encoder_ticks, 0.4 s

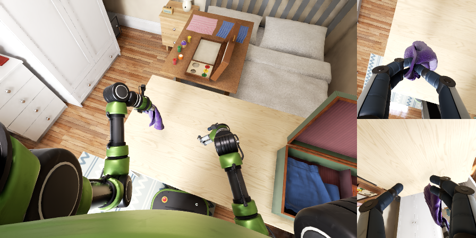R joints -19 -18 117 -20 -54 -111, 448 -79 234, 27 42 -87, -84 55 0, 52, tips 0 -35 145, 12 34 147, -12 34 146. L joints 11 0 113 42 -101 83, 514 229 296, 33 3 -94, -2 -100 -4, 0, tips 0 3 143, 12 -13 145, -12 -14 146. Torso joints 842. Base. Head 8 62. Camera 96 10 1029, 46 7 -88, 14 -99 0
1827,1839,3376,1820,1435,785,52,0,-35,145,12,34,147,-12,34,146,2176,2048,3337,2524,901,2995,0,0,3,143,12,-13,145,-12,-14,146,842,0,0,2048,2140,2754

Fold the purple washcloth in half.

1828,1839,3376,1821,1435,785,53,0,-36,145,12,34,147,-12,34,146,2102,2105,3364,2501,948,3266,0,0,-20,127,12,6,137,-12,8,136,842,0,0,2048,2140,2754
